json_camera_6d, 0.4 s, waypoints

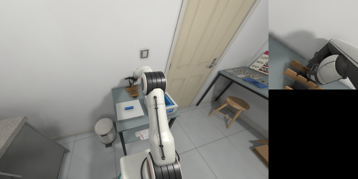R -29 -49 1063, -3 71 70, -26 -68 68, 0, tips 21 54 177, 34 75 179, 9 76 178, -14 57 94, -30 56 84. Base. Camera 710, 0 -76 -65
{"arm": {"position": [-0.029, -0.049, 1.063], "rotation": [-0.965, 0.165, -0.206, -0.263, -0.680, 0.685], "gripper": 0.000, "thumb": [0.021, 0.054, 0.177], "index": [0.034, 0.075, 0.179], "middle": [0.009, 0.076, 0.178], "ring": [-0.014, 0.057, 0.094], "little": [-0.030, 0.056, 0.084]}, "base": [0.000, 0.000, 0.000]}

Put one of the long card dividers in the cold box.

{"arm": {"position": [-0.029, -0.054, 1.059], "rotation": [-0.964, 0.166, -0.206, -0.263, -0.680, 0.685], "gripper": 0.000, "thumb": [0.022, 0.067, 0.173], "index": [0.032, 0.067, 0.176], "middle": [0.009, 0.071, 0.175], "ring": [-0.014, 0.057, 0.087], "little": [-0.029, 0.057, 0.077]}, "base": [0.000, 0.000, 0.000]}
